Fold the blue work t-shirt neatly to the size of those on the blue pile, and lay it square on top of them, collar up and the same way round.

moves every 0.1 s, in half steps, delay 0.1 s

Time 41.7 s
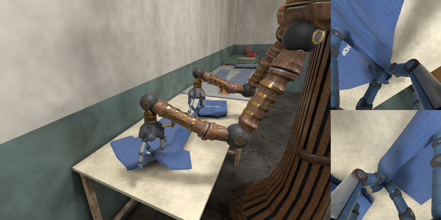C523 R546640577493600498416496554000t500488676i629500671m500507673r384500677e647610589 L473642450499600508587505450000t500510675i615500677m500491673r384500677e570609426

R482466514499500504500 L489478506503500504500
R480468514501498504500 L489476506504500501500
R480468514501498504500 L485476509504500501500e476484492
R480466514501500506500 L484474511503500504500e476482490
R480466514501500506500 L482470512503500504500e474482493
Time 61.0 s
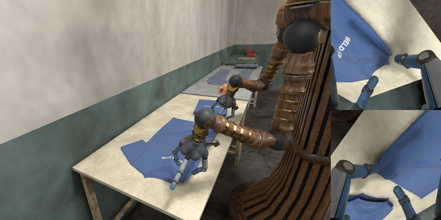C523 R586646554476596512416473548062t500459679i646500658m500540679r354500657e683607603 L512646426477596514584527452062t500541679i644500659m500459679r354500658e618624436

R483476509498502492500 L480472512
R493488503499500496500 L489484506
R498494502 L497490505500500500500e487498486
R500496502 L498492502e492498481
R500496502 L500494500500500498500e492498479
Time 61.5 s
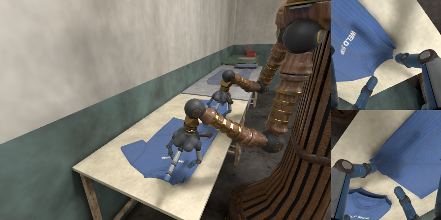C523 R582641556482598510415479548063t500459679i646500658m500542679r354500657e678610600 L508641428480597511585522451064t500542679i644500659m500458679r354500658e612623432

R498496500500500500500 Le493498477
R498496500500500498500 L502500498498500498500
L504500497
hold
hold
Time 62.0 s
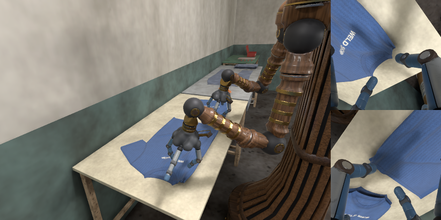C523 R582641556482598510415480548063t500459679i646500658m500542679r354500657e677610599 L508641428482598510585521451064t500542679i644500659m500458679r354500658e611623430

hold
hold
R496500503 L496500503
R489500506 L491500506500500498500
R480500510500500498500 L482500510e477494466
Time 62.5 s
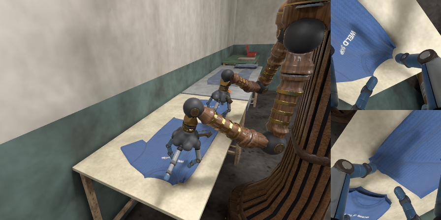C523 R581641557482598510415480549063t500459679i646500658m500542679r354500657e676610599 L507641428482598510585520451064t500542679i644500659m500458679r354500658e610623428

R468500514 L471500516500500498500
R457502521497498496500e465500497 L461502518499498496500
R448504526497498496500e450480528 L454504525499500496500
R441506530497498496500e436458557 L447506529497500496500
R435508533497496496500e430444569 L443508531497500494500
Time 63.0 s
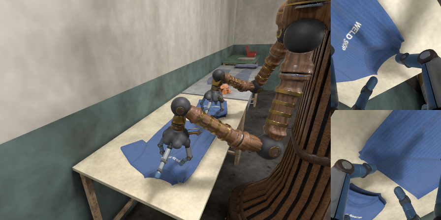C523 R568642563487599508414485548063t500459679i646500658m500542679r354500657e664606604 L495642435486599507586515451064t500542679i644500659m500458679r354500658e597619416

R435508533497496496500e434444560 L443510531499498494500
R439508532495498497500e444460535 L445510529499498496500
R443510531495498497500 L448512526497500496500
R447512531497498496500 L450512528497500496500
R448514528497498496500 L452512528497498496500
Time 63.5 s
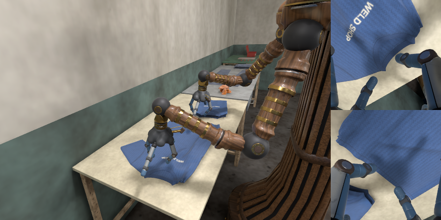C523 R550645572493600505412491546063t500459679i646500658m500542679r354500657e648596612 L480646443493600504587508452064t500542679i644500659m500458679r354500658e578611410

R452516528495496495500 L454514525499498496500
R454516525495496497500 L456516523499500496500
R456516525497498496500e460476506 L459516522497500496500
R460518526e462476505 L459518522
R461518528500498500500 L459520522500500500500
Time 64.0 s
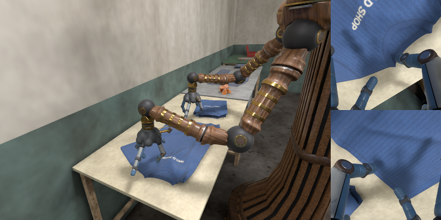C523 R537650579498600501410498544063t500459679i646500658m500542679r354500657e636590613 L467652450498600501588502453064t500542679i644500659m500458679r354500658e564603412

R465522527500496500500 L459522522500500500500
R467526527498496500500 L461524522500500500500
R470528526498498500500 L467526519500500500500
R478530523500498500500 L474528515498500500500
R486528513500498500500 L486528511
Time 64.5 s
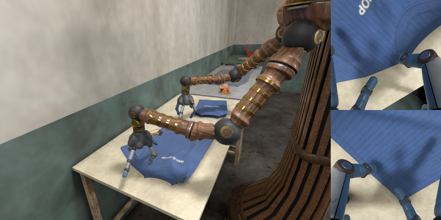C523 R527658586500600500409500541063t500459679i646500658m500542679r354500657e629587612 L456660455500600500588500453064t500542679i644500659m500458679r354500658e554596417

R495528507 L495524505
R502528502 L500522502
R504526499 L504524499500500500500
R502524500 L504522499
R502522502500500500500 L502518500
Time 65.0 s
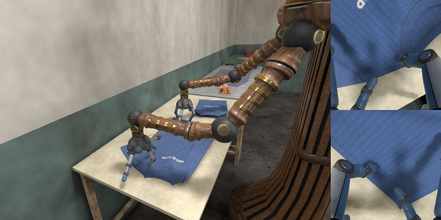C523 R527666587500600500409500541063t500459679i646500658m500542679r354500657e629589610 L456667456500600500588499453064t500542679i644500659m500458679r354500658e553596418

R502518500 L502514502
R502514500 L502510502
R504508501 L502506502
R504506501 Le493494497
Lm500500501
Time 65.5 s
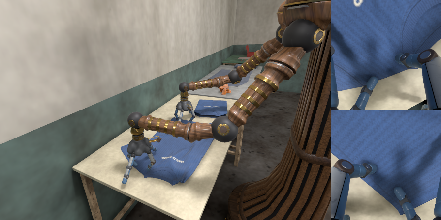C523 R527669587500600500409500541063t500459678i646500658m500541678r354500657e629590609 L455669456500600500588500453063t500541679i644500659m500458678r354500658e553596418

L502504500
Rt500499501m500500501
Rm500501501
Rt500501501m500499501 Lt500499500i502500498m499501500
R504506499t500503499i499500501m500496499r501500501 L506504499t500496499i501500499m500506499r501500501
R506506499t500510497i496500503m500487496r503500503 Lt500491497i498500502m500513496r504500504
R508506498t500516494i493500506m500478491r506500505 L508504498t500485494i495500504m500522491r507500506
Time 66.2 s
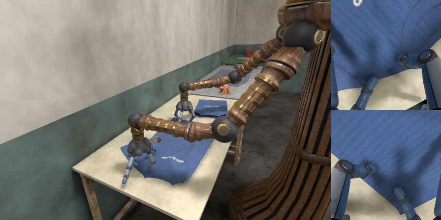C523 R527669587500600500409500541058t500461678i645500658m500539678r355500658e629590609 L456670456500600500588500453057t500539678i643500660m500462678r354500658e553596418

R508504498t500519491i492500506m500473487r508500506 L508502498t500481491i492500506m500527486r509500507
R508500498t500515493i492500506m500479490r508500506 L508498498t500486494i492500506m500519490r508500506
R508498498t500507498i492500506m500491497r508500506 Lt500493498i495500504m500508497r508500506
R508498498t500501502i492500505m500500503r508500505 L508496498t500499502i499500501m500500503r508500505
R506498499t500498503i492500505m500504505r508500505 L508496498t500503504i498500501m500495506r508500505
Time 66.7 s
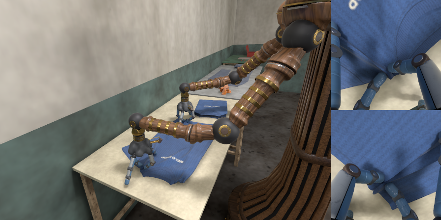C523 R528670586500600500409500541009t500483670i633500668m500511667r366500667e630591608 L457670455500600500588500453009t500518670i630500670m500489666r367500668e555598417

R506498499t500499503i492500505m500504505r508500505 L506498499t500514508i514500489m500480512r486500489
R506498499t500501502i493500504m500502504r507500504 L506498499t500510507m500483510r484500488
R506498499t500500502i501500499m500504504r499500500 L508498498t500506504i515500488r486500489
R508498498t500497503i514500491m500507505r488500492 L508500498t500526504i506500495m500513499r497500497
R507500497t500492503i519500487m500511505r481500487 L507502497t500517497i498500501m500546489r506500505
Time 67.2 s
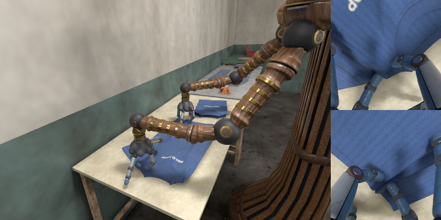C523 R529670586500600500409500541015t500482674i626500672m500517674r373500671e631592608 L458670455500600500588500453036t500529678i643500660m500473678r355500659e556598417

Rt500494503i516500488m500508504r484500488 L507504497i493500506m500547487r508500506
R506502499t500494504i509500492m500507504r491500493 L508504498i492500506r508500506
R508502498t500499503m500503503r496500497 L506500499t500499499i492500506m500517491r508500506
R508502498t500503499i500500501m500495498r500500501 L506496499t500493498i493500505m500514489r508500505
R508504498t500510495i495500504m500484492r507500506 L506496497t500491497i498500501m500514488r508500505
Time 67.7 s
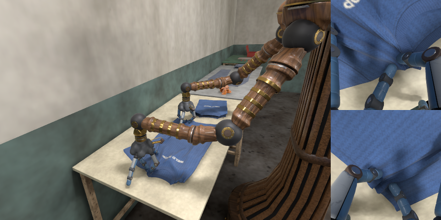C523 R530669585500600500409500541027t500477678i645500658m500524678r354500657e632592609 L459670454500600500588500453003t500543675i630500670m500521667r366500667e557599417

R508504498t500516491i492500506m500476487 L506498497t500492497m500510491r508500505
R506502497t500515492i492500506m500479487r508500506 L506498499i502500499m500503497r508500505
R506500497t500513492i492500506m500482488r508500506 L508496498r509500505
R508498498t500513492i492500505m500482488r508500506 Lt500493497m499499501r508500504
R508498498t500513492i492500505m500481487r508500505 L506498499
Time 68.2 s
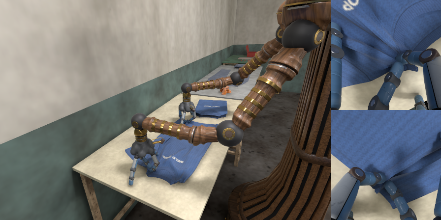C523 R531670585500600500409500541001t500487673i635500666m500509671r365500667e633593608 L460670453500600500588500453000t500540674i627500672m501534655r379500675e558600416

R506498499t500514491i492500505m500480486r508500505 L508498498r504500502
R506500499t500515491i493500504r508500505 L508498498i501500499
R508500498i493500504r508500505 L506498499
R508498498i493500504m500480485 L508498498
R510498498t500515490m500479485 L509498496
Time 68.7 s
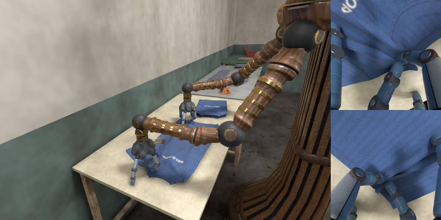C523 R532670584500600500409500541001t500488674i623500673m500508672r378500674e634594608 L461670453500600500588500453000t500540675i625500673m501533656r384500677e559601416

Ri494500503
Ri495500503 L504498499
Rt500516490
hold
Rm500478484
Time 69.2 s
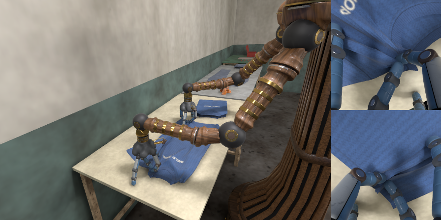C523 R533670584500600500409500541001t500488674i617500677m500508672r379500676e635594608 L462670452500600500588500453000t500540675i624500674m501533656r384500677e560601416

Rt500516489
hold
hold
hold
L504496501
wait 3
L500494502
L500486502
L498478502
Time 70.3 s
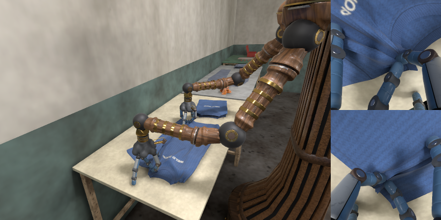C523 R533670584500600500409500541001t500488674i617500677m500508672r379500676e635594608 L462669453500600500588500453000t500540675i624500674m501533656r384500677e560601416

L496472503
L497468505
L497468505
L497468505
L496470503
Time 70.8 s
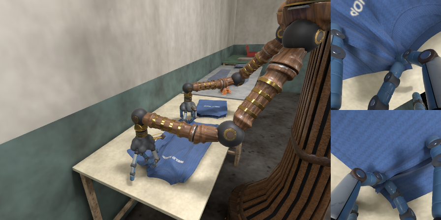C523 R533670584500600500409500541001t500488674i617500677m500508672r379500676e635594608 L460662453500600500588500453000t500540675i624500674m501533656r384500677e558599415

L496476503
L498484502
L502490502
hold
L502498500
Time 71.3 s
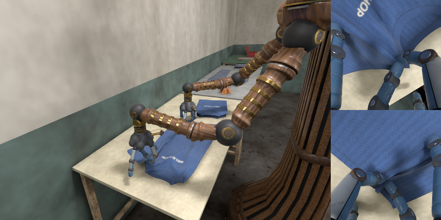C523 R533670584500600500409500541001t500488674i617500677m500508672r379500676e635594608 L459657454500600500588500453000t500540675i624500674m501533656r384500677e556598415

hold
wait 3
R504498499
R506494499 L504496499
R509488496 L508494498502500500500
R513482495498500500500 L509490496
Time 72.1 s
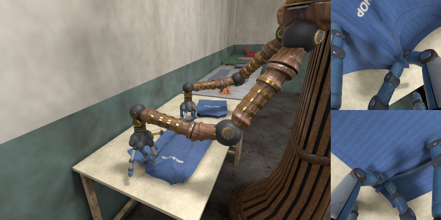C523 R534669583500600500409500541001t500488674i616500677m500508672r379500676e636594608 L460657454500600500588500453000t500540675i624500674m501533656r384500677e557598415

R515476493498502500500 L511488496
R518470490498502500500 L513486493502500500500
R522466488498502502500 L515484491
R524464487496502503500 L517482491502500498500
R526462489496502501500 L519482492504500497500
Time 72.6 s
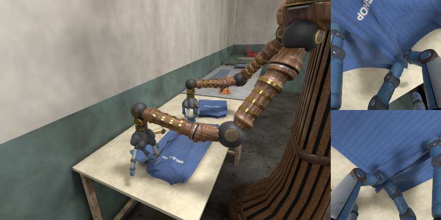C523 R539660580498600498410499543001t500488674i616500677m500508672r380500676e641596609 L463654452501600502588500453000t500540675i624500674m501533656r384500677e559600413

R526462489 L519480492e504498489
R526464489498502500500 L520478490502500498500
R528466486496502501500 L520478490504500499500
R528466486e513502506 L522478490
R528466486498502502500e513500506 L522476488502500502500
